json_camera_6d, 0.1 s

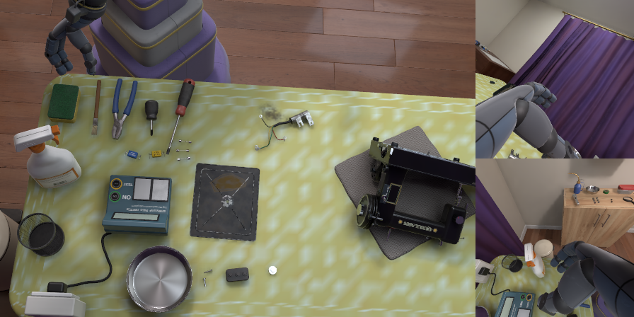R -307 -175 1032, 13 84 53, -89 -13 44, 50, tips 17 8 106, 26 74 107, 7 74 107. L 150 -453 1216, -65 71 -26, -75 -55 38, 83, tips 17 11 104, 26 -92 107, 7 -92 107. Camera 1302, 7 -34 -94
{"right": {"position": [-0.307, -0.175, 1.032], "rotation": [-0.436, 0.526, -0.730, -0.890, -0.132, 0.437], "gripper": 0.050, "thumb": [0.017, 0.008, 0.106], "index": [0.026, 0.074, 0.107], "middle": [0.007, 0.074, 0.107]}, "left": {"position": [0.150, -0.453, 1.216], "rotation": [-0.125, -0.441, -0.889, -0.747, -0.548, 0.377], "gripper": 0.083, "thumb": [0.017, 0.011, 0.104], "index": [0.026, -0.092, 0.107], "middle": [0.007, -0.092, 0.107]}}

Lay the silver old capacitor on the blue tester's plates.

{"right": {"position": [-0.305, -0.176, 1.038], "rotation": [-0.562, 0.527, -0.637, -0.814, -0.215, 0.540], "gripper": 0.038, "thumb": [0.017, 0.013, 0.106], "index": [0.026, 0.069, 0.107], "middle": [0.007, 0.069, 0.107]}, "left": {"position": [0.180, -0.468, 1.224], "rotation": [-0.136, -0.432, -0.892, -0.800, -0.483, 0.356], "gripper": 0.083, "thumb": [0.017, 0.011, 0.104], "index": [0.026, -0.092, 0.107], "middle": [0.007, -0.092, 0.107]}}
